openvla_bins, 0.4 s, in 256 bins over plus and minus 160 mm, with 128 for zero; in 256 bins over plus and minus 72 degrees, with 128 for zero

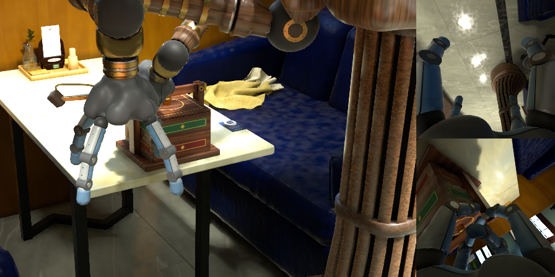R -205 -113 2031, -41 36 84, -33 -91 23, 0, tips 0 -30 179, 15 -1 175, 0 -26 113, -15 0 175. L -148 57 1228, -2 92 39, -86 -21 47, 195, tips 0 110 179, 110 0 179, 0 -110 179, -110 0 179. Base. Camera 895, 2 -92 -39

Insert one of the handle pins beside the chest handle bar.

128 128 128 128 128 128 0 128 128 128 145 127 133 128 128 128 111 128 134 128 128 128 128 128 128 255 128 128 128 128 128 128 128 128 128 128 128 128 128 128 128
